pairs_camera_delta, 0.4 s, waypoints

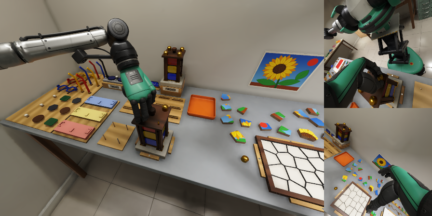R 410 -105 158, 3 73 69, 16 -68 72, 96, tips 15 -12 123, 21 106 124, 4 106 125, -13 107 122, -28 104 102. L -71 22 393, 4 73 68, -49 -58 65, 12, tips 16 -33 124, 24 -63 126, 6 -58 124, -10 -42 56, -22 -42 51. Base. Head 9 33. Camera 459, -3 -73 -68

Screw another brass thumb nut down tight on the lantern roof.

R: position x=+0 y=+0 z=-1 | L: position x=-1 y=+0 z=-1 rotation rx=+0.3 ry=+9.1 rz=+8.9 grip=-12 thumb thumb_x=-2 thumb_y=-22 thumb_z=-8 index index_x=-3 index_y=+15 index_z=-5 middle middle_x=+0 middle_y=+5 middle_z=-2 ring ring_x=+0 ring_y=+0 ring_z=+0 little little_x=+0 little_y=+0 little_z=+0 | base forward=+0 left=+0 turn_left=+0.0
